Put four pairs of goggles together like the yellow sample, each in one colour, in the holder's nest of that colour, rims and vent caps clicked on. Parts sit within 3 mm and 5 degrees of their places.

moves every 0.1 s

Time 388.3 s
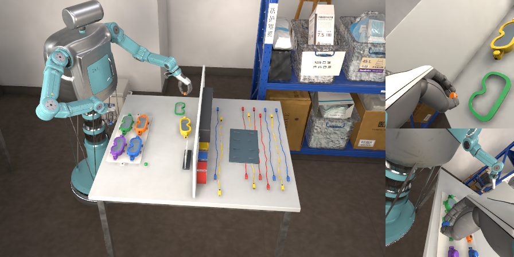C537 R375846733500600500550500587012t516533624i521560625m504560625e318776661 L485846818500600500404500527012t515469624i521441625m504441625e407803873

hold
hold
hold
hold
hold
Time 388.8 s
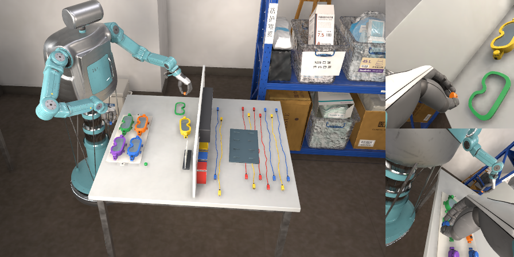C537 R375846733500600500550500587012t516533624i521560625m504560625e318776662 L485846818500600500404500527012t515469624i521441625m504441625e407803873

R507501490499507500500 L493500491500501500500
R515502479498514500500 L486500480500502500500
R523503466497522501500 L476500467500504500500
R529503457496529501500 L470500459500505500500
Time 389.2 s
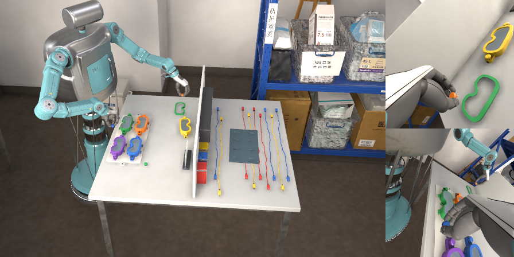C537 R380847725500600497564502576012t516533624i521560625m504560625e316775661 L479846810500600500405500530012t515469624i521441625m504441625e406805870

R533503451495533500500 L466500454500505500500
R535504449495534499500m500497499 L465500451500505500500
R536504448494534498500t501505499i500496499 L464500450500505500500t501494499i500502500
R536504448494534498500t501506499 L464500450500506501500
